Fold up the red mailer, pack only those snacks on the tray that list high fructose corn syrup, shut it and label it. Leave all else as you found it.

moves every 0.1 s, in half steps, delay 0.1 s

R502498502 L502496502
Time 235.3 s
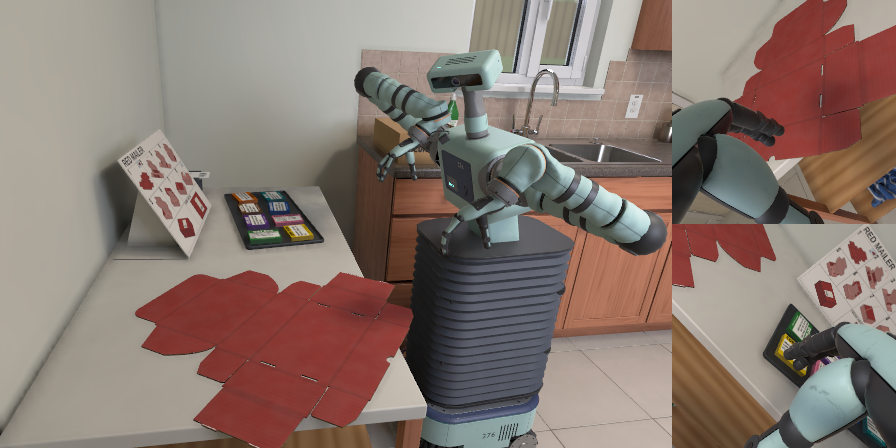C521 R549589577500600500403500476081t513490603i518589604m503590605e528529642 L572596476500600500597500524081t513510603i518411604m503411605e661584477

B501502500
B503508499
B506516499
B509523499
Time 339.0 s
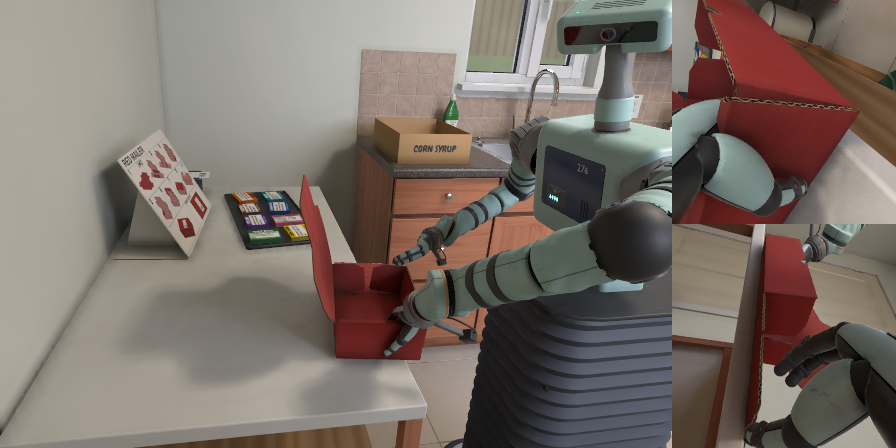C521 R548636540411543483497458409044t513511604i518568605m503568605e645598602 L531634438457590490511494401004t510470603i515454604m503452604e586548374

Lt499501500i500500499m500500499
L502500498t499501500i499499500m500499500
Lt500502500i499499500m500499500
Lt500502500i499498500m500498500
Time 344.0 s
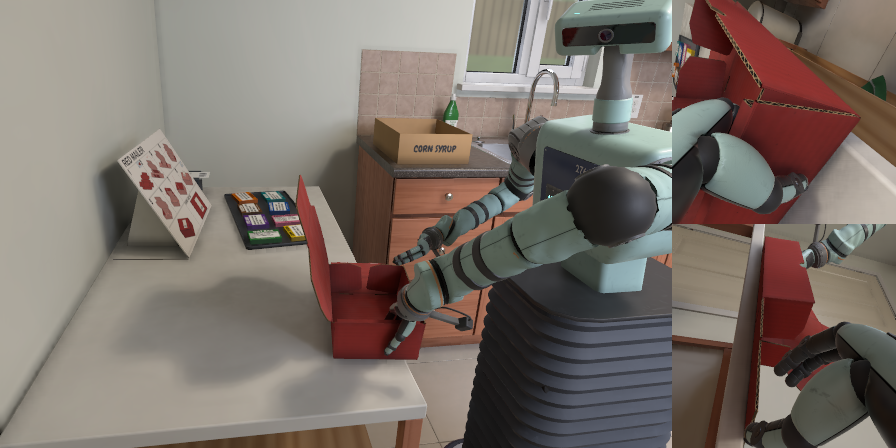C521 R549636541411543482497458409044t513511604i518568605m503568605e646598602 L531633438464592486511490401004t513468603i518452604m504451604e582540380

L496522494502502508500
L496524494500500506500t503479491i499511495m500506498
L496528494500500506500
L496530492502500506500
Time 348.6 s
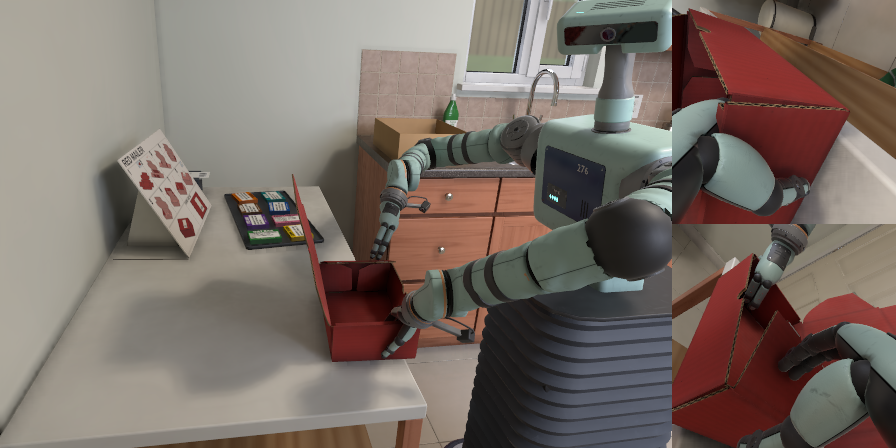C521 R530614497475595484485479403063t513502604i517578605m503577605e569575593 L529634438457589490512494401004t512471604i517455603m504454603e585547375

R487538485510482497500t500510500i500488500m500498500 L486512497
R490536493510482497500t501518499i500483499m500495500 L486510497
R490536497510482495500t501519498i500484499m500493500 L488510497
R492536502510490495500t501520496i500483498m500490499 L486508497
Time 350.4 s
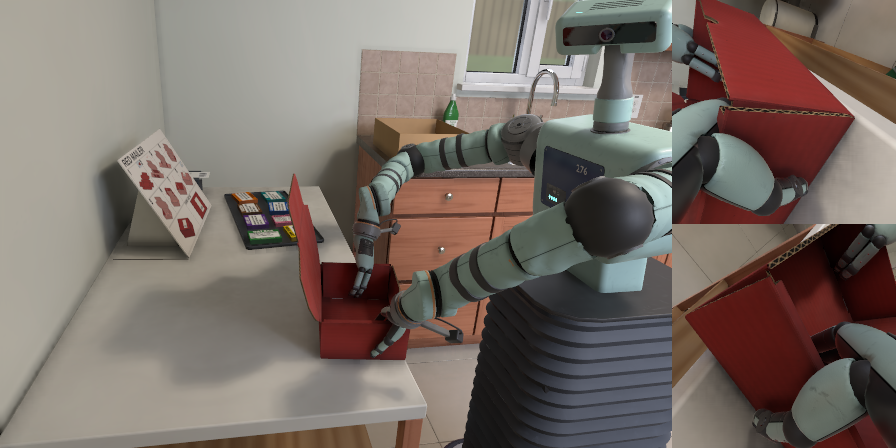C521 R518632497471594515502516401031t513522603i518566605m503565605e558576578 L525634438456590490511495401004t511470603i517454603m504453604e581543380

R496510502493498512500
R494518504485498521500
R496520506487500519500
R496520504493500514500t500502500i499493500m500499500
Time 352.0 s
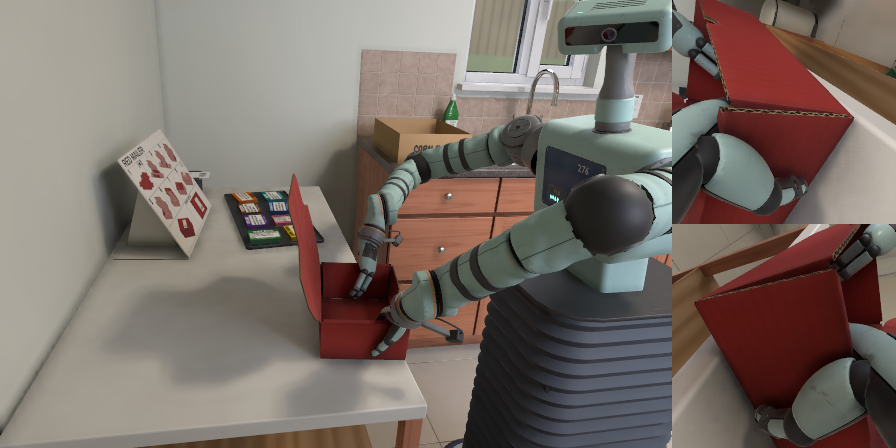C521 R517634496456590503503504400025t513525603i517563605m503562605e563582583 L525634438457590490512495401004t511470603i516454603m504452604e581543380

Rt500508497i500488498m501497499
R498502506t500504499i500491499m500498500
R498502506502502502500t499501500i500493500m500499500
R500496504508502494500t499500500i500494500
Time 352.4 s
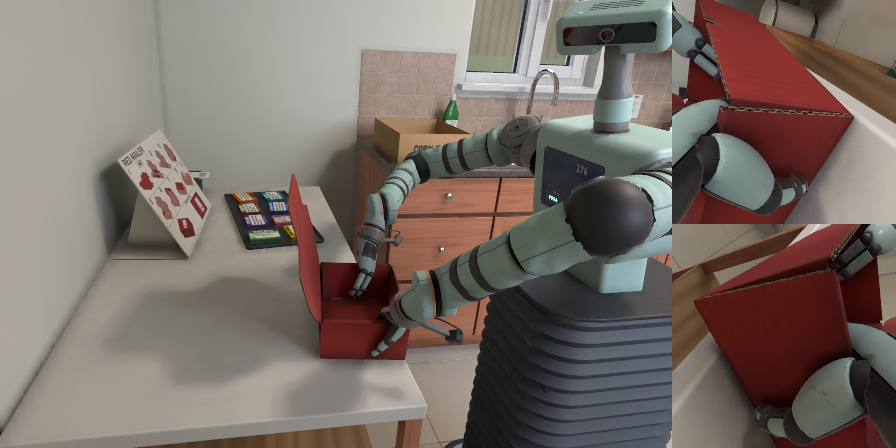C521 R516634496455589503503505400026t514525603i518564605m503563605e563582583 L525634438457590490511495401004t511470603i516454603m504452604e581543380

R502492504515504483500t499499500
R504490502517504479500t500498500i500494499
R504490502517504479500t501500500i500492499
R504492502513502485500t501504499i500489498m500495499
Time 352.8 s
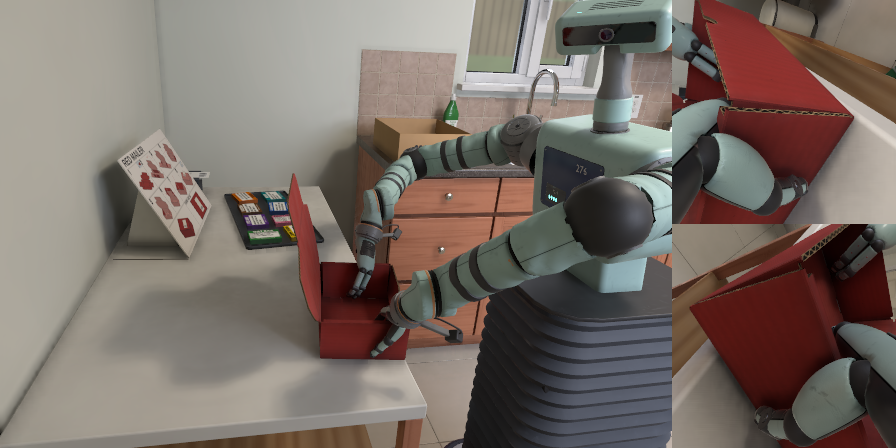C521 R517633497466593512502514401030t513523603i518567606m503565606e559577579 L525634438456589490511495401004t511470603i516454603m504452604e581543379

Rt501511497i500485497m500493498
Rt501515495i500481496m501491497
Rt500512497
Rt500508498i500485497m501494499
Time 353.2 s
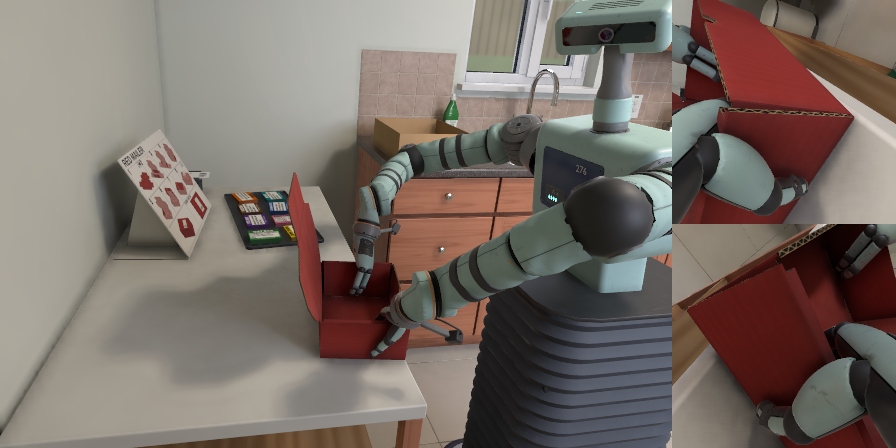C521 R517632497470594515502517401022t514529602i517564605m503563605e558576578 L525634438456589491511495401004t511470603i516454603m504452604e581543380

Rt500503500i500491499m500499501
Rt500499501i500495499m500501501
Rt500497501i500497499m500502500
R502498498t500496501i500498499m500502500
Rt500495501i500499500
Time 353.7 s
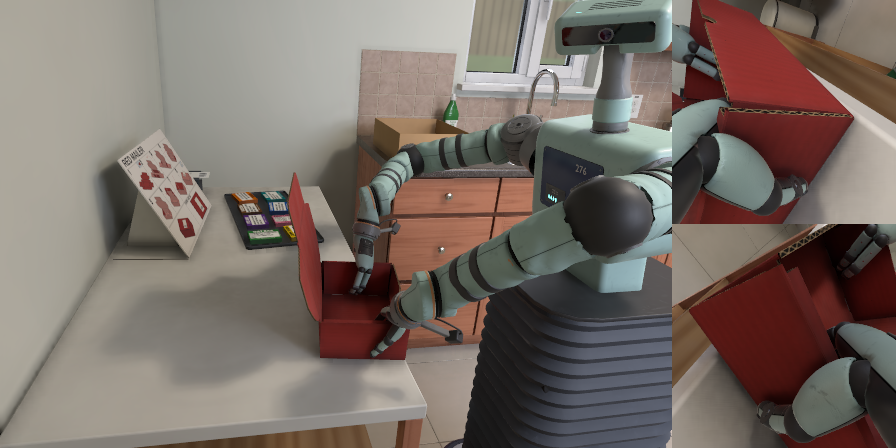C521 R518632497470594516502517401020t513527603i517560605m504560604e558576578 L525634438456590491511495401004t511470603i516454603m504452604e581543380

R504498498i500500501m500502500
R506500500t500496500
Rm500501501
R502498498t500498500i500500499
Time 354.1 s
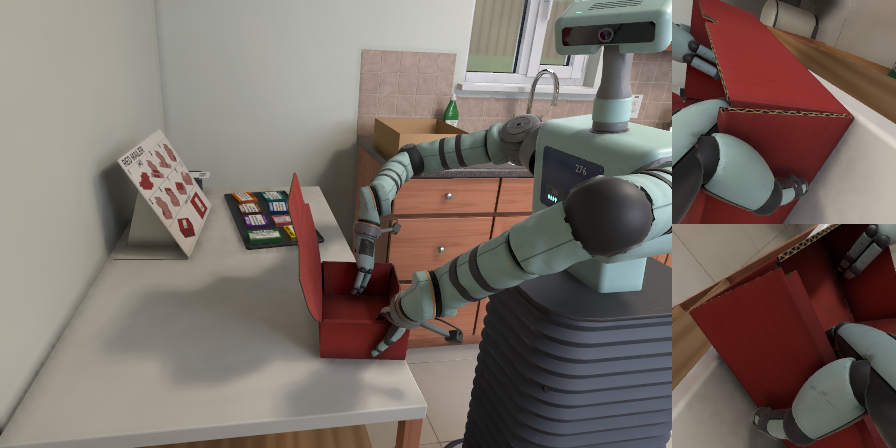C521 R518633497470594516502517402027t513522604i517561606m504563605e558576579 L525634438456590491511495401004t511470603i516454603m504452604e581543380

Rm500501500
hold
Rt500501500i500498500
Rt500505500i500495500m500498500
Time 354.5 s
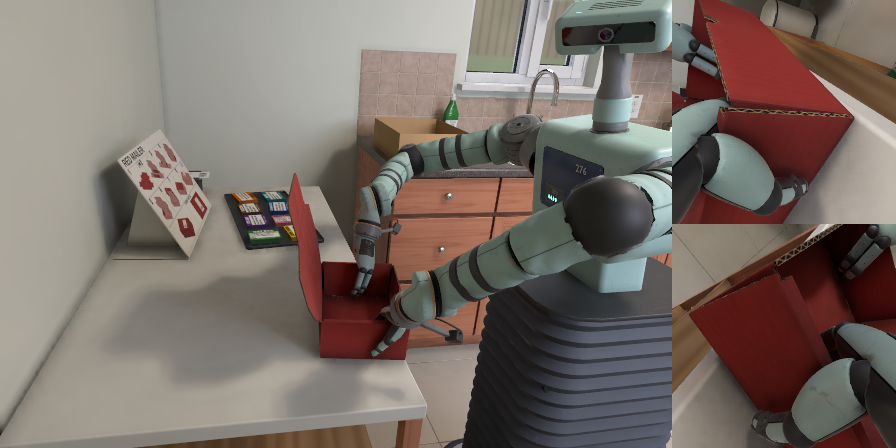C521 R518633497470594516502517402030t513520604i518562605m504563605e558576578 L525634438456590491511495401004t511470603i516454603m504452604e581543380

Rt501513497i500490498m500496499 Lt506474487i500515493m500508496
Rt502523492i500483495m500492498 Lt506471485i500517492m500509496
Rt503528487i499476491m500490497 Lt506471484m501509495
Rt503523489i499476491m500491497
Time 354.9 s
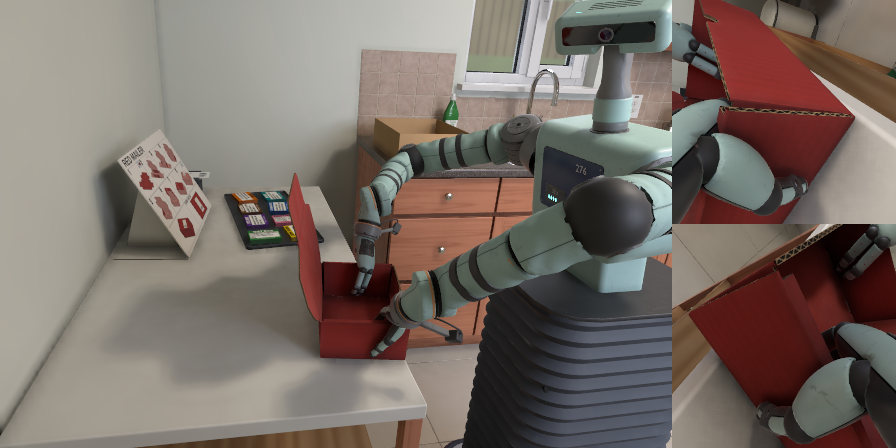C521 R518633497470594516502517402016t513530602i518559605m504559604e558576579 L525634438456589491511495401004t511469603i519454603m503453604e582543379

Rt503524489i499478492m500492498 Li498517491
Rt503523489i500486495m500495499
R502500496496500504500t503524488i501485495m500496500
R498508496489498515500t504525487i501484494m500496499
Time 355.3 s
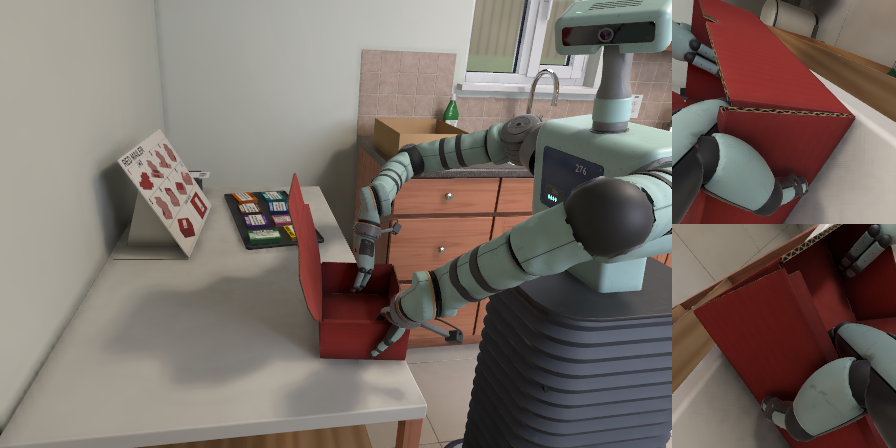C521 R518633498470594516502517402004t513533602i516550603m504550602e558576579 L525634438456589491511495401003t512470603i518454603m505453603e582543379

R496514496483498521500t504526486i500482492m500494498
R498516498487498515500t504527486
R498520498494498508500m500495499
R496524498498498506500
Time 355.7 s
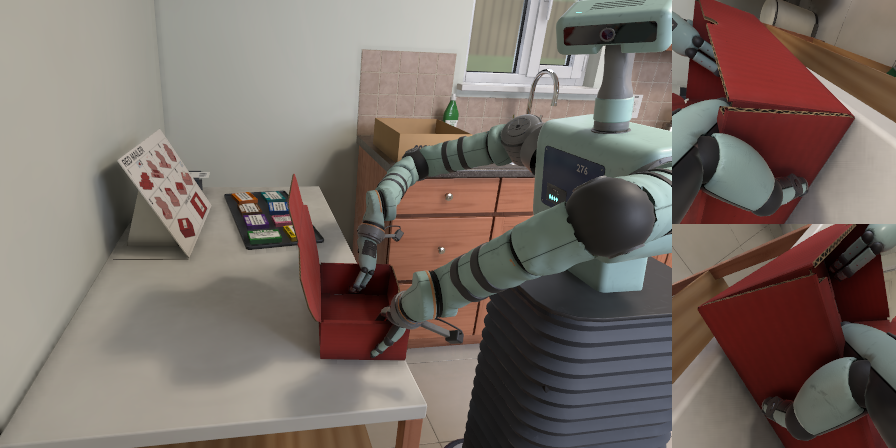C521 R517634497459591506502508400004t512533602i517548603m503549602e562580583 L525634438456589490512495401003t511470603i518455603m505453603e581543380

R496526498498500506500
R496530500496500506500
R496534500496498506500
Lt507470484m499508496
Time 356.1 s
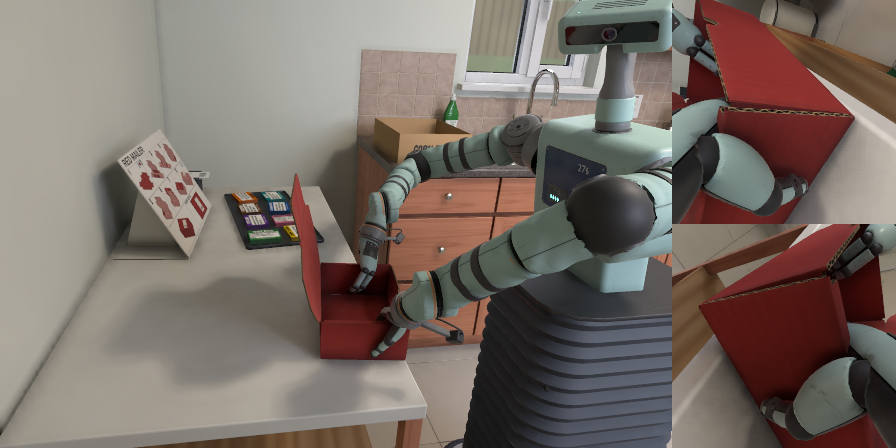C521 R517634497456590505501506400004t512531603i517547603m503548602e563581583 L525634438456589490512495401003t511470603i518455603m505453603e581543380

hold
hold
hold
hold
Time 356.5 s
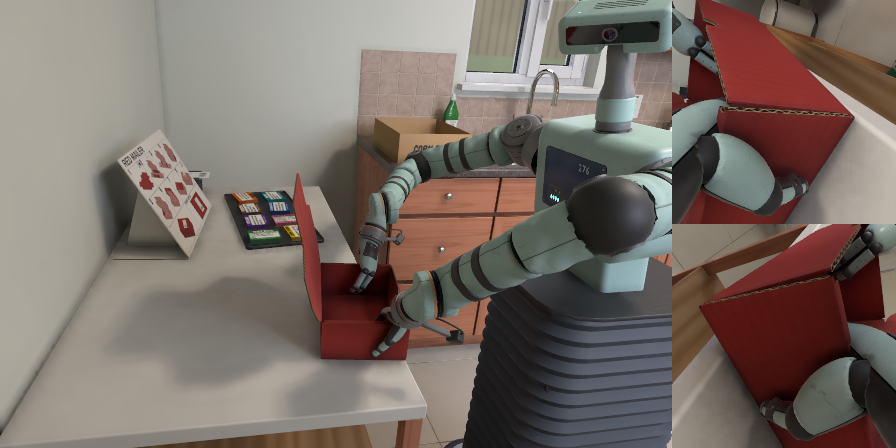C521 R517634497457590505501506400004t512531603i517547602m503548602e563581583 L525634438456589490512495401003t512470603i518455603m503453603e581543380

R492498498500496504500 L496486496500496500500
R484470493500492502500 L496468494500490500500
R457466482498484502500 L491466490500482502500
R447474477498478502500t503522490i500487495m500497499 L493476490500480502500
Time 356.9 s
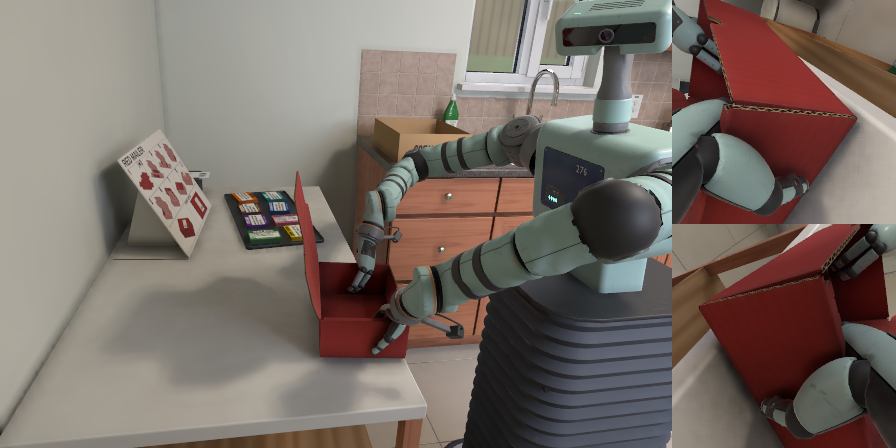C521 R514631496458590504505507400004t512532603i517548603m503549603e560578581 L524631436458590487517494402004t512470603i518455603m503453603e585545375

R465482484498484504500t503520490i500488495 L498486496502488502500
Rt504523488i500486494m501496498 L502492502502496502500
R502496500t504527486i500484492m501495497 L504498504
Rt504528485i499483492
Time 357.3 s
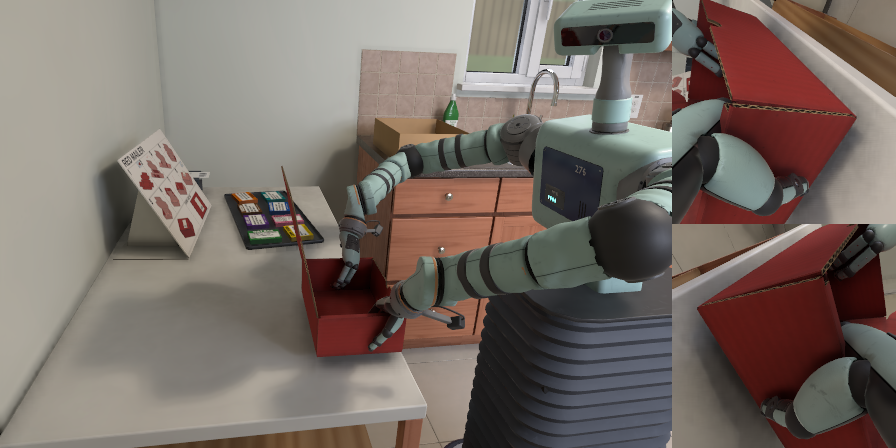C521 R507629493456590500514506401004t512532603i518548604m504549603e558576578 L523628435458589484525495403004t512470603i518455603m503453603e587547373

Rt504530484i498481491m500492497
Rm500493497 B501495502
B504485505
B507475509
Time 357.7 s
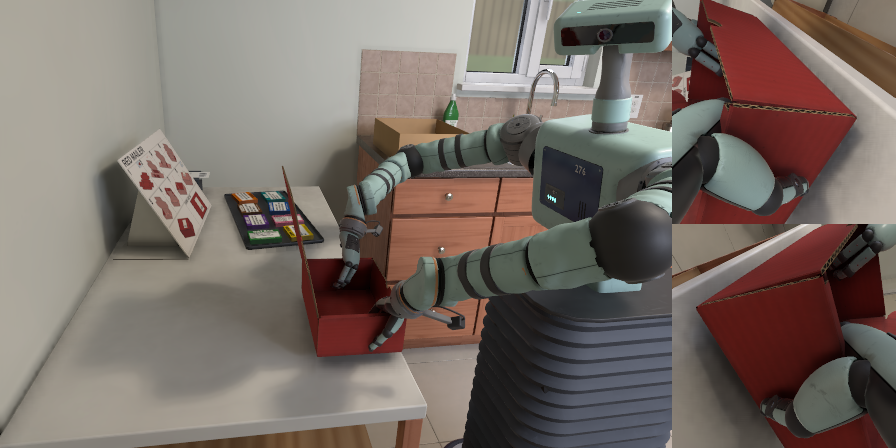C521 R507629493456590500515507401004t512532603i516548604m504549603e556576580 L523629435458589485526495403004t512470603i518455603m503453603e586547376

B509466512
B511458515
B513451518
B515444521
